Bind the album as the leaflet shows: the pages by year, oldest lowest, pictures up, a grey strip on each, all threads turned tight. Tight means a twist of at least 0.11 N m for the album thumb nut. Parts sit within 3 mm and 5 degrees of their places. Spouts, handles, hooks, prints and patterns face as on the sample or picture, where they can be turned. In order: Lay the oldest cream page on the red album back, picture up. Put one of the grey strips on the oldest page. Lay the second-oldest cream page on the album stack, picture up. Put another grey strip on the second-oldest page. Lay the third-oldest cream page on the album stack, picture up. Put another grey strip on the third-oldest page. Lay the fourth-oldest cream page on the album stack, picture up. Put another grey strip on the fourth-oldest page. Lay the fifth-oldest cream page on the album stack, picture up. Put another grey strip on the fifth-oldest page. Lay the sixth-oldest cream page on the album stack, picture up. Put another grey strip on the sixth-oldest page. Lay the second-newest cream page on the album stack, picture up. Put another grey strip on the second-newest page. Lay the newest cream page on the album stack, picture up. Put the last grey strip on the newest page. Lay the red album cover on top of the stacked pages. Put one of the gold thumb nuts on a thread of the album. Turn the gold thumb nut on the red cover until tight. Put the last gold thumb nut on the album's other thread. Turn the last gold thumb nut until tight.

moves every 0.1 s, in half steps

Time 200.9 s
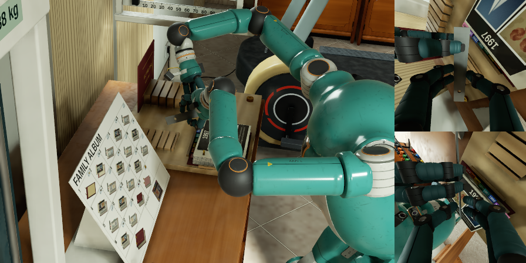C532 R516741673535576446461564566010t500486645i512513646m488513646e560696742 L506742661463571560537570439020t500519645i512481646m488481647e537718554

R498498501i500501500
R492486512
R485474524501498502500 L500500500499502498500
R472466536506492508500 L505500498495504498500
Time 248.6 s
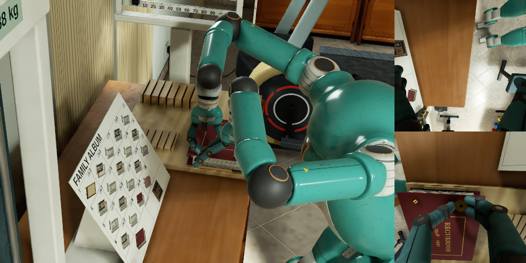C532 R519758644501600501401501514016t500483645i512516646m488516646e534692715 L538738588499600500599501485126t500600627i512399630m488400630e550696516

R499502498500612500500e502490499
R499502498500612500500
R497500499500612500500
R497500499500610500500e503486497
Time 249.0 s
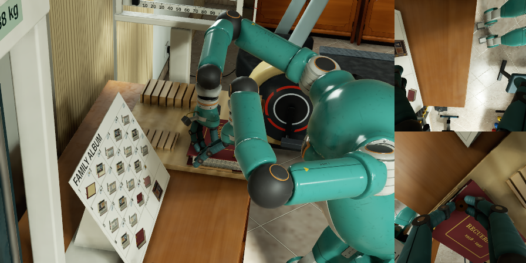C532 R519758644501600501436500577016t500484645i512516646m488516646e534690715 L538738588499600500599501486126t500600627i512399630m488400630e551695516

R498502501500604500500
R500502500500566500500
R500500500502526499500
hold
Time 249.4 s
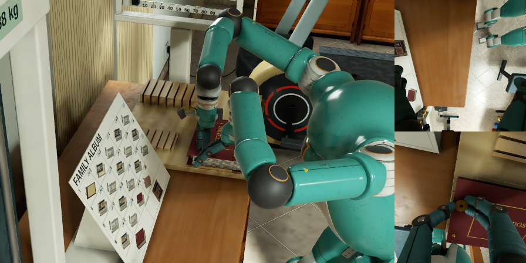C532 R519758643501600502491498600016t500483646i512516646m488516646e534688714 L538738588499600500599501485126t500600627i512399630m488400630e550695516

R500500500500500500500
Rt500509497i500494498m500494498
Rt500503499i500498499m500498499
R500502500500494500500t500499500i500501500m500501500
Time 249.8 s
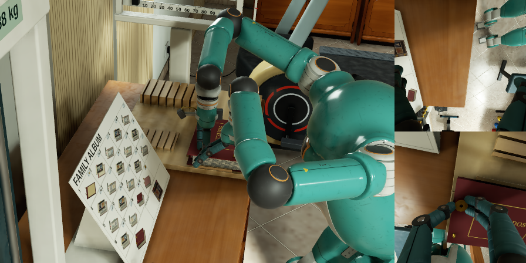C532 R519758643501600502491498600016t500483646i512516646m488516646e534688714 L538738588499600500599501485126t500600627i512399630m488400630e550695516

R500502500500458500500t500498500i500502500m500502500
R500502500500418500500t500497500i500503500m500503500
R500502500500398500500t500496500i500504500m500505500
R500502500500394500500t500496499i500504500m500505500e499506503
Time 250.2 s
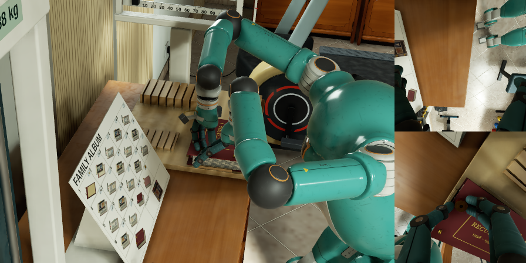C532 R519758643501600502444499583024t500479646i512519646m488519646e534690714 L538738588499600500599501485126t500600627i512399630m488400630e550696516

R503502501500394500500i500504500m500505500
R504502505500394500500t500500499
R504502509502392499500t500502499i500501500
R505502515504392498500t500503499i500498500m500499500e501506502
